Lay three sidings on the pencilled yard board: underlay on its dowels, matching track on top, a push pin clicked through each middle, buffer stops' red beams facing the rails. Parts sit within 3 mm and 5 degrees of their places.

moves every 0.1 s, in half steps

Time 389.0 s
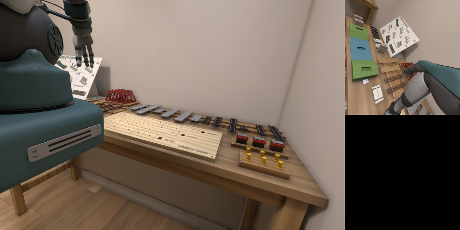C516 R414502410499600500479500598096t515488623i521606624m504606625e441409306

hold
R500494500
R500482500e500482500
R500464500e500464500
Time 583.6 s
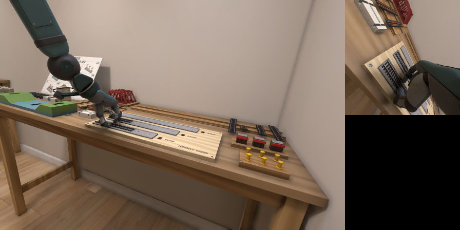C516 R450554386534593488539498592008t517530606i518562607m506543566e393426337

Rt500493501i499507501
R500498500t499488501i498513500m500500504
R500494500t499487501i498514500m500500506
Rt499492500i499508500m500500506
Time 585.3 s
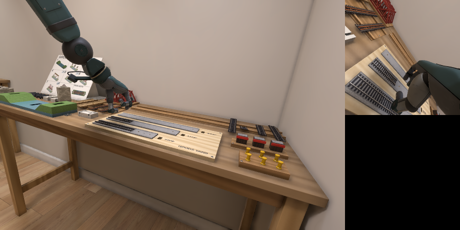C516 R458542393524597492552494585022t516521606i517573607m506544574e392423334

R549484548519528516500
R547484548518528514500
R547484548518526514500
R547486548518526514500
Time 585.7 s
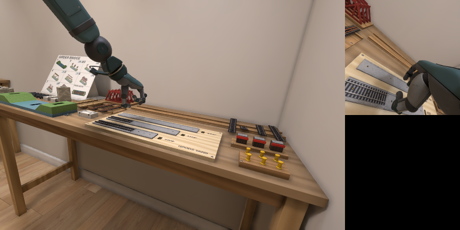C516 R467539404512599502568490572022t516521606i517573607m506544574e395428337

R547484548520526514500
R547484548520526514500
R547484548519526516500
R547486548519526516500
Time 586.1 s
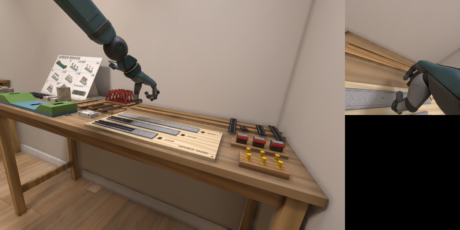C516 R476536414502599513582490556022t516521606i517573607m506544574e398436340

R547486548519526516500
R545486549520526514500
R544486547520526514500t500499500
R538488541518522512500
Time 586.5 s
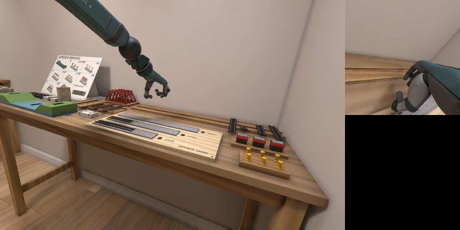C516 R485533425495596527592493539022t516521606i517573607m506544574e402446343

R529490531513516510500
R515494518506508504500
R507498506503504501500
hold
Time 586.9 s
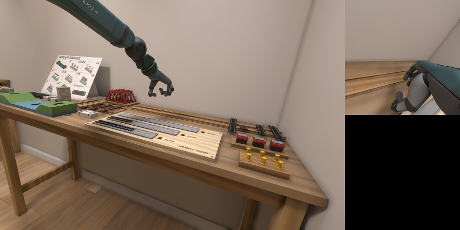C516 R488532428494595532594495533023t516520606i517573607m506544574e404453344

hold
hold
B505500495
B514500487
B526499477
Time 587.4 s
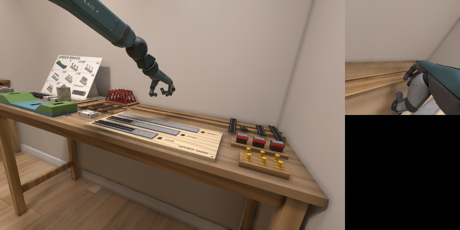C516 R490531428494595532595495532023t516520606i517573607m506544574e405453346

B536499468
R500502500 B545498460
R502500499 B553498453
B560497446
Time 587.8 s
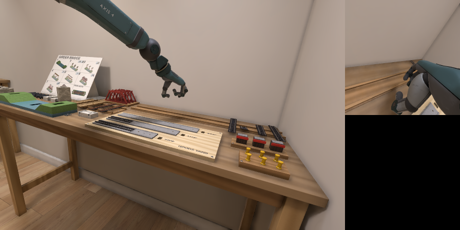C516 R506531428498595532598495521023t516520606i517573607m506544574e412453356

R501502502 B565497442
B569496437
B571496436
R502500499 B571496435
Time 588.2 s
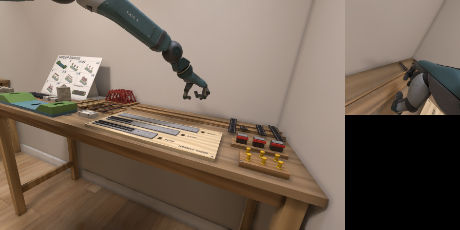C516 R531532425504595532600495504023t516520606i517573607m506544574e425453370

B570496437
B568496438
B563496443
B557497450
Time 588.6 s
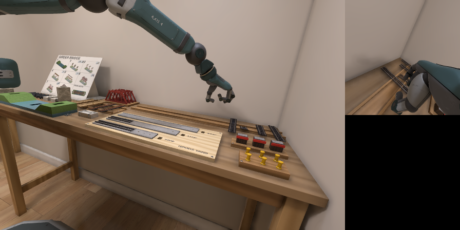C516 R555532417509595531599495486023t516520606i517573607m506544574e441453382

B550497457
R499500502 B541498464
B531498472
B521499482
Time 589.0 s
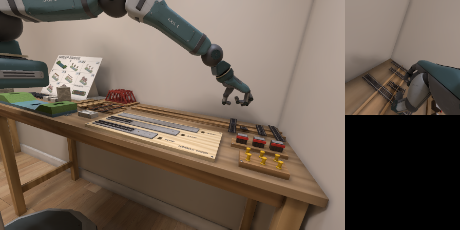C516 R569532411512595529597495475023t516520606i517573607m506544574e452453389

R497498501 B511499492
hold
hold
hold
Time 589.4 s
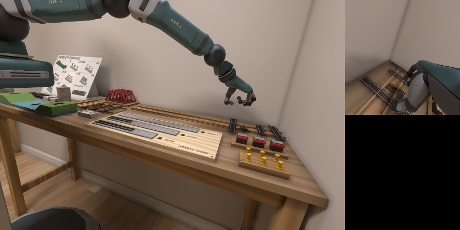C516 R571532411513595530596495474023t516520606i517573607m506544574e454453390

hold
hold
hold
hold
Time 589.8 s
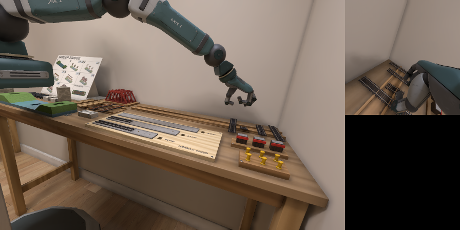C516 R571532410513595529596495474023t516520606i517573607m506544574e454453390

hold
R498514499504506501500 B500500500
R494528498512512501500
R492534497513514502500
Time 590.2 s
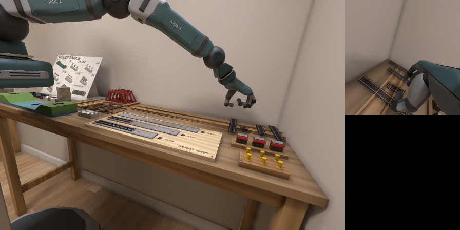C516 R571535410514594532595496469023t516520606i517573607m506544574e454453390

R494528498513514502500
R495526497512512501500
R497522498509510501500
R498514499
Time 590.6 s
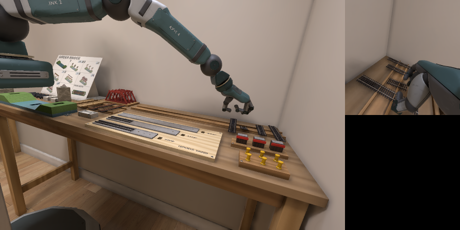C516 R570540410516591538592500461023t516520606i517573607m506544574e454455390

hold
hold
hold
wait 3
R503512514503500499500
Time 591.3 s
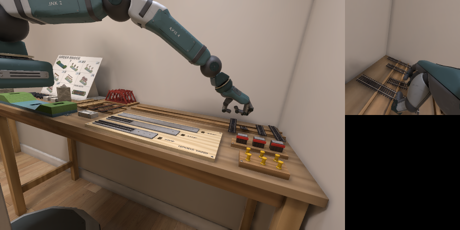C516 R570541410516591539592500460023t516520606i517573607m506544574e454455390

R507526529504500498500
R509538540504500498500
R508538542505500496500
R506536535504500498500
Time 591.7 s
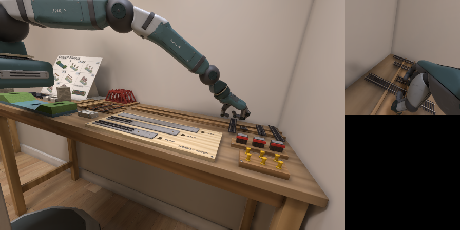C516 R571548418518589542592500461023t516520606i517573607m506544574e456463393

R503532521
R502526508
R501518503501500498500
R501510503
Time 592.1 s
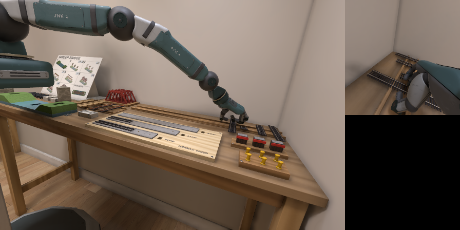C516 R572553420518589543592500461023t516520606i517573607m506544574e456469394

R499508502
R496504502
R491502503
R487500506
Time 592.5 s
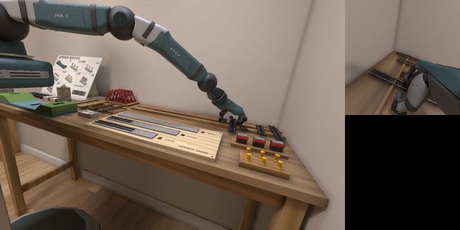C516 R570554420518588543592500461023t516520606i517573607m506544574e456468394

R484500506
R484498506503500499500
R487498506
R497494501500500500500
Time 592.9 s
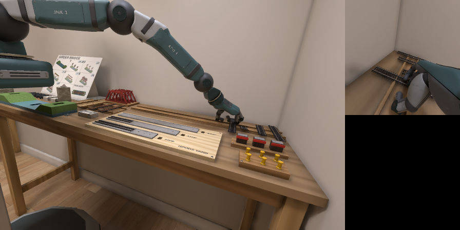C516 R568554422519588544592500461023t516520606i517573607m506544574e455464395

R511488495
R511490495
hold
R502498501
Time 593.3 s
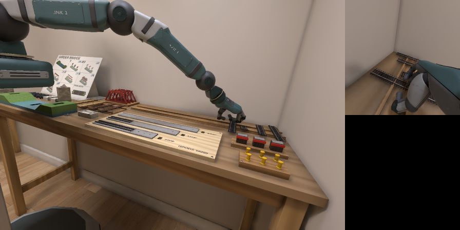C516 R569552421518588543592500461023t516520606i517573607m506544574e456464394

hold
hold
hold
hold
R508498496499500502500
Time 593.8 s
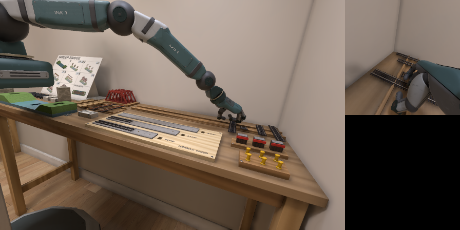C516 R569552421518588543592500461023t516520606i517573607m506544574e456465394

R517496492
R513504494
R504510498
R500512500
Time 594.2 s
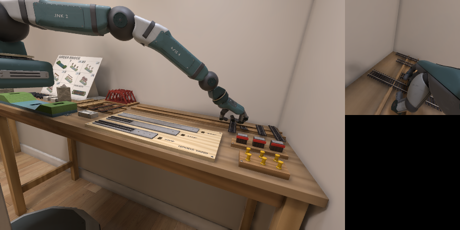C516 R572553420518589543592501461023t516520606i517573607m506544574e456469394

R500508500
R496506502
R491500503
R487498506501500498500
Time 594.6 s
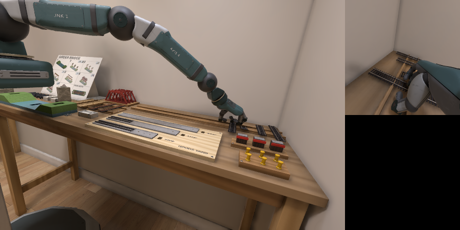C516 R570554420518588543592500461023t516520606i517573607m506544574e456468394

R484500506
R484500506
R487498506
R497492501
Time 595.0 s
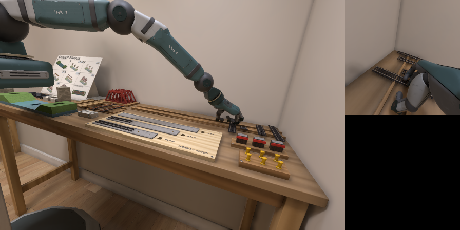C516 R568554422518588544592500461023t516520606i517573607m506544574e455464395

R509488497
R511490495
hold
hold
hold
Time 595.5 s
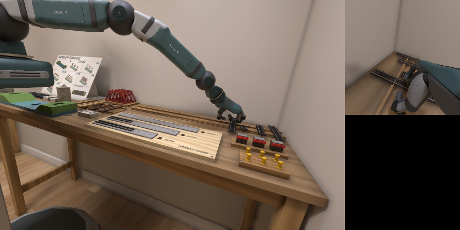C516 R569552421518588543592500461023t516520606i517573607m506544574e456464394

hold
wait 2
R512504496
R520510492499500502500
R517514492
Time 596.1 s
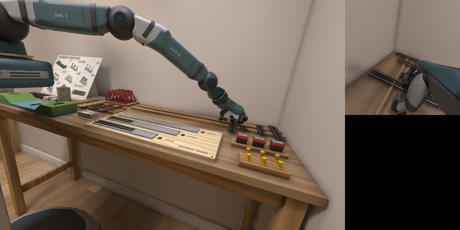C516 R572553420518589543592501461023t516520606i517573607m506544574e456468394

R511512495
R504510498
R501510498
hold
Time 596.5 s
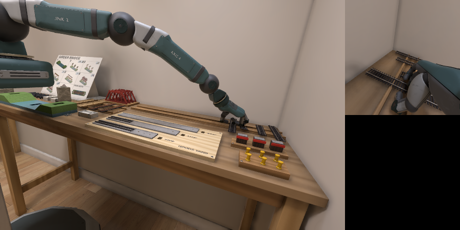C516 R573556419518589543592501461023t516520606i517573607m506544574e456472394

hold
Rt501505500i501495500
hold
hold
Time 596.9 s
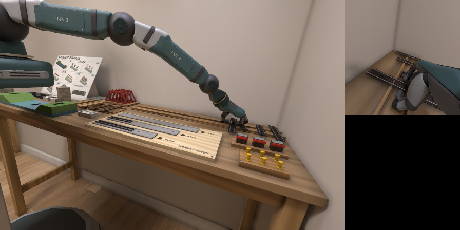C516 R573555419518589543592501461017t517524606i517569607m506544574e456473394

Ri500495500
Rt500502500i500495500
hold
R500500500500500500500t500498500i500499500
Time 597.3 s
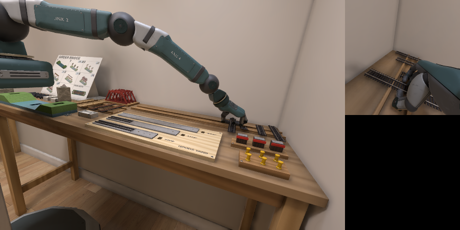C516 R573555419518589543592500461014t517525606i517565608m506544574e456473394

Rt500501499i500498499m500500498
Rt500502499m500500497
Rt500503499i500496498m500500497
Rm500500497
Rm500500497
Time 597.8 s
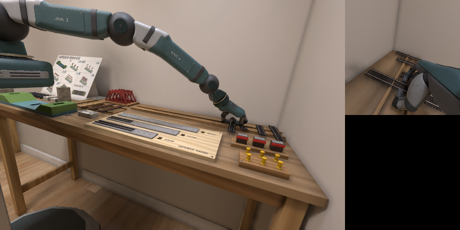C516 R573555419518589543592500461014t517526606i517566608m506544571e456473394

Ri501496499m500500497
R500498500m500500497
R500486500
R498470499m500500497
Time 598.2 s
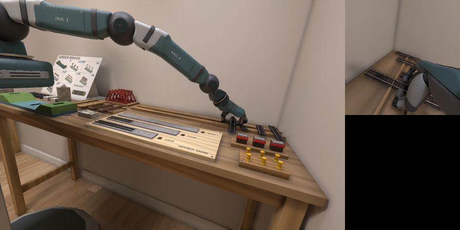C516 R573555419518589543592501461014t517526606i518566608m506544567e456472394

R496450499496496499500
R489438498493492500500
R481438499486486500500
R472446498479478498500
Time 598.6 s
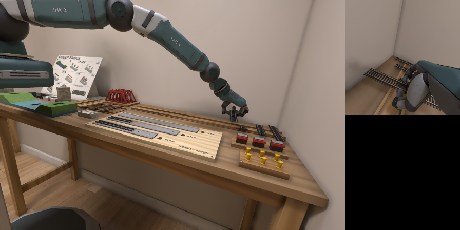C516 R571543419516591539594498466014t517526606i518566608m506544565e455460393

R468454498475474498500
R469460496475474498500
R469464499477474499500
R469464499477474499500
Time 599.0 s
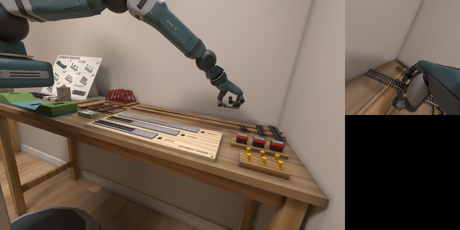C516 R564535418512596525598492484014t517526606i518566608m506544565e451447393

R468464498477474499500
R468464498477474499500
R468464498477474499500
R468464498477474499500
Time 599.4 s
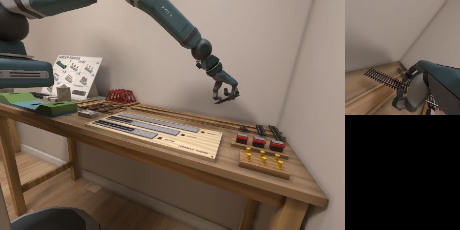C516 R557528416510599511599489505014t517526606i518566608m506544565e447437393

R469464496477474499500
R469464496477474499500
R469466499478474497500
R469466499478474497500
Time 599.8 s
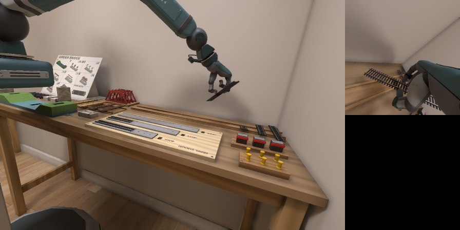C516 R551520415511599496596490525014t517526606i518566608m506544565e442428393

R472470498481478499500
R479476498486482500500
R488488499491490499500
hold
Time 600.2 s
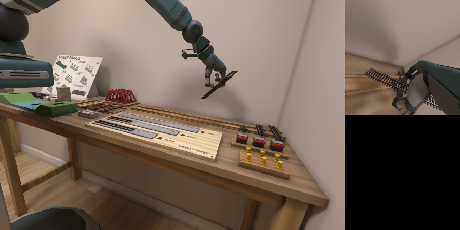C516 R546516414514598487592492538014t517526606i518566608m506544565e438423393

hold
hold
B498500502
B491500508
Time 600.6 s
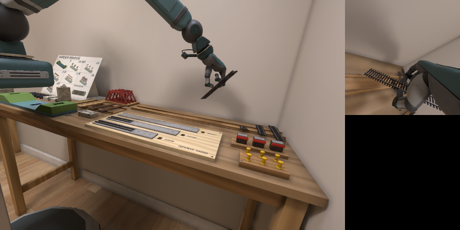C516 R546516415514598487592492538014t517526606i518566608m506544565e438423393

B480500518
B469499529
R497496498 B459499538
B451498545
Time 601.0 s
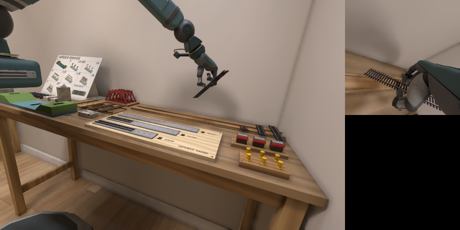C516 R537516418515598488589492545014t517526606i518566608m506544565e430423388

R499500502 B444498551
B438497558
R499498501500500500500 B433496561
B429496565
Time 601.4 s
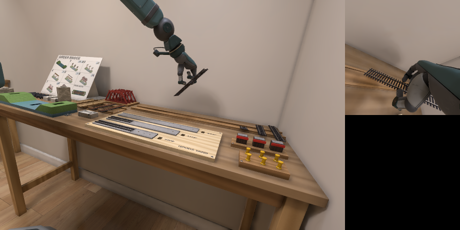C516 R515516423516598490581492559014t517526606i518566608m506544565e415423376

B428496564
B429496564
B432496563
B436496559
